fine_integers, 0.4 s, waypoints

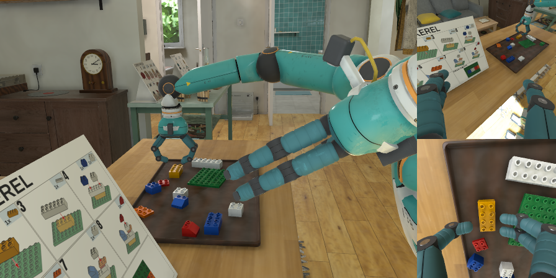R 478 -639 43, -1 0 -100, -95 31 1, 42, tips 0 -30 130, 12 29 130, -12 28 130. L 426 86 280, 42 -70 -58, -86 -50 -2, 126, tips 0 75 145, 12 -74 147, -12 -74 147. Base. Camera 590 458 423, -19 -94 -27, -98 20 -3
47771,-63933,4333,18347,-25398,-32,4152,0,-3011,12969,1151,2850,13040,-1152,2850,13039,42637,8632,28043,21232,-12303,11120,12610,0,7514,14544,1152,-7410,14652,-1151,-7410,14652,0,0,0

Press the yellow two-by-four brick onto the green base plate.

47586,-63940,1298,18242,-25478,-22,4182,0,-2998,12961,1152,2893,13035,-1151,2893,13035,42632,8640,28059,21232,-12303,11124,12610,0,7516,14543,1151,-7410,14652,-1151,-7410,14652,2,-2,0
